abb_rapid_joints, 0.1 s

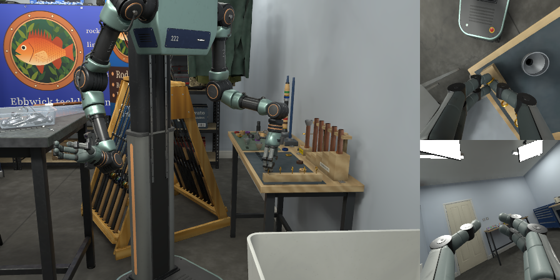R joints -41 7 69 67 103 81, 79 -489 225, 29 -84 45, -86 -44 -27, 31, tips 0 -25 145, 12 23 147, -12 23 147. L joints -10 6 94 15 -84 -81, 356 236 59, 0 -15 -99, -16 98 -15, 0, tips 0 8 145, 12 -5 147, -12 -5 147. Torso joints 905. Base. Camera 1120 -992 496, -65 73 -22, 74 67 1
T_ROB_R: MoveAbsJ [-40.6,6.7,69.4,67.4,102.9,80.9], vmax, fine, tool0;
T_ROB_R: g_MoveTo 30.7;
T_ROB_R: Set_thumb [0.0,-24.6,145.0];
T_ROB_R: Set_index [11.5,23.3,146.7];
T_ROB_R: Set_middle [-11.5,23.2,146.9];
T_ROB_L: MoveAbsJ [-9.6,6.0,93.9,14.7,-84.5,-81.4], vmax, fine, tool0;
T_ROB_L: g_MoveTo 0.0;
T_ROB_L: Set_thumb [0.0,8.0,145.3];
T_ROB_L: Set_index [11.5,-5.4,146.9];
T_ROB_L: Set_middle [-11.5,-5.3,146.8];
Set_torso [904.7];
Set_base [0.0,0.0,0.0];

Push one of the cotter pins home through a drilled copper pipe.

T_ROB_R: g_MoveTo 31.2;
T_ROB_R: Set_index [11.5,23.6,146.6];
T_ROB_R: Set_middle [-11.5,23.1,147.0];
T_ROB_L: MoveAbsJ [-9.7,6.0,94.2,14.7,-84.7,-81.3], vmax, fine, tool0;
T_ROB_L: Set_thumb [0.0,5.2,143.8];
T_ROB_L: Set_index [11.5,-1.9,145.3];
T_ROB_L: Set_middle [-11.5,-1.9,145.3];
